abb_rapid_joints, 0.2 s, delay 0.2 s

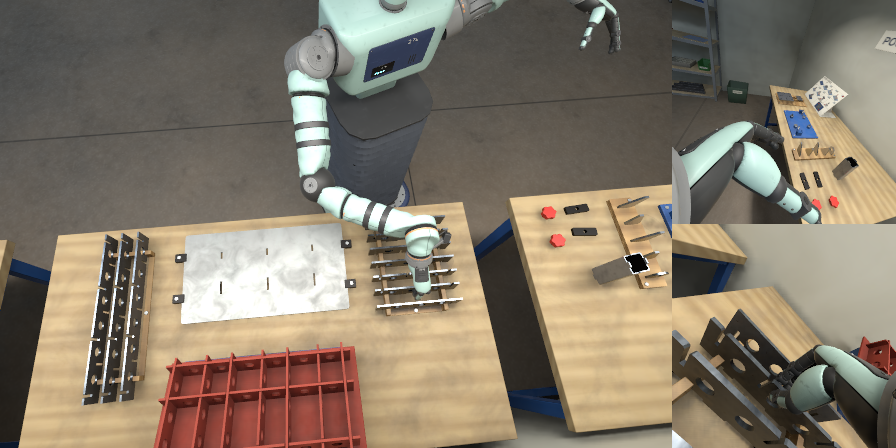R joints 59 31 -40 75 53 -96 90, 643 -181 63, 0 0 -100, 94 -33 0, 1, tips 13 32 104, 18 45 106, 3 46 105. L joints -19 96 73 140 -141 119 -73, 361 366 418, 77 -32 -55, -22 -95 24, 81, tips 13 10 103, 18 -89 104, 3 -89 105. Torso joints 251. Base. Camera 737 -469 1069, -33 15 -93, 41 91 0
T_ROB_R: MoveAbsJ [59.2,31.3,-40.3,75.1,52.9,-96.4,89.5], vmax, fine, tool0;
T_ROB_R: g_MoveTo 0.5;
T_ROB_R: Set_thumb [12.9,32.5,104.2];
T_ROB_R: Set_index [18.4,45.1,106.1];
T_ROB_R: Set_middle [3.2,46.0,104.8];
T_ROB_L: MoveAbsJ [-19.1,95.6,72.5,139.9,-141.1,118.9,-73.5], vmax, fine, tool0;
T_ROB_L: g_MoveTo 80.6;
T_ROB_L: Set_thumb [12.7,10.3,103.3];
T_ROB_L: Set_index [17.8,-89.0,104.3];
T_ROB_L: Set_middle [3.4,-89.5,105.3];
Set_torso [250.7];
Set_base [0.0,0.0,0.0];

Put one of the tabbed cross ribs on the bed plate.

T_ROB_R: MoveAbsJ [60.6,32.5,-37.8,78.3,56.8,-102.1,90.2], vmax, fine, tool0;
T_ROB_R: g_MoveTo 0.0;
T_ROB_R: Set_thumb [13.9,44.5,99.6];
T_ROB_R: Set_index [17.0,34.6,102.0];
T_ROB_R: Set_middle [3.5,42.5,103.1];
T_ROB_L: MoveAbsJ [-19.1,95.4,72.7,140.1,-141.1,119.2,-73.7], vmax, fine, tool0;
Set_base [0.0,0.1,0.0];
